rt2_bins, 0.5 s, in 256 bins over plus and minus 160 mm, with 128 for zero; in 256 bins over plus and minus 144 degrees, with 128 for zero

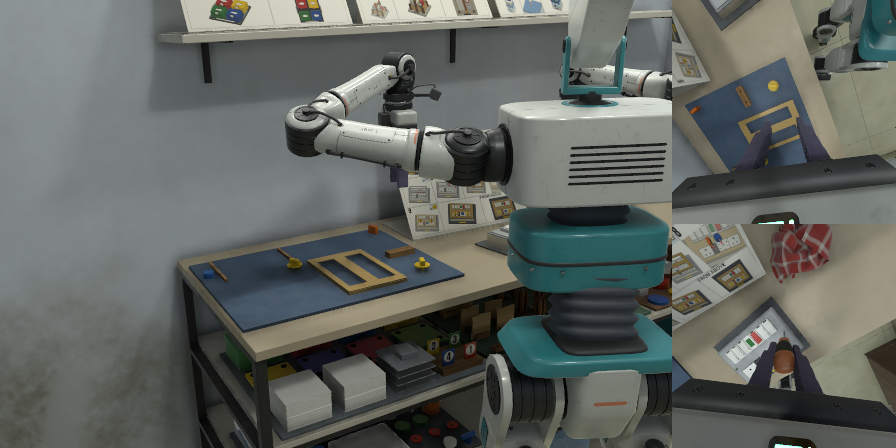R 590 -171 208, 0 0 -100, -24 -97 0, 29. L 330 330 257, 0 0 -100, -99 -17 0, 46. Base. Camera -1156 515 634, 95 -2 -31, -3 -100 -4

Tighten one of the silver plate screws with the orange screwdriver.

0 128 128 122 128 128 132 216 128 128 128 128 128 128 163 128 128 128
